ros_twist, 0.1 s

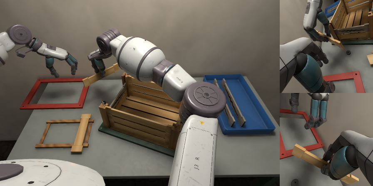R 801 300 180, -2 0 -100, 50 87 -1, 3, tips 22 46 153, 31 68 155, 6 69 154. L 722 465 202, 0 0 -100, -64 76 0, 60, tips 21 -18 153, 29 -98 155, 5 -98 155. Base. Camera 191 -175 764, 65 27 -71, 36 -93 -3

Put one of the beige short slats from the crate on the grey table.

right_twist: {linear: {x: 0.003, y: 0.014, z: -0.210}, angular: {x: -0.03, y: 0.05, z: -0.02}}
right_gripper: {position: 0.000}
right_thumb: {thumb_x: 0.000, thumb_y: 0.000, thumb_z: 0.000}
right_index: {index_x: 0.000, index_y: 0.000, index_z: 0.000}
right_middle: {middle_x: 0.000, middle_y: 0.000, middle_z: 0.000}
left_twist: {linear: {x: 0.000, y: 0.000, z: 0.000}, angular: {x: 0.00, y: 0.00, z: 0.00}}
left_gripper: {position: 0.060}
left_thumb: {thumb_x: 0.000, thumb_y: 0.000, thumb_z: 0.000}
left_index: {index_x: 0.000, index_y: 0.000, index_z: 0.000}
left_middle: {middle_x: 0.000, middle_y: 0.000, middle_z: 0.000}
cmd_vel: {linear: {x: 0.000, y: 0.000}, angular: {z: 0.00}}
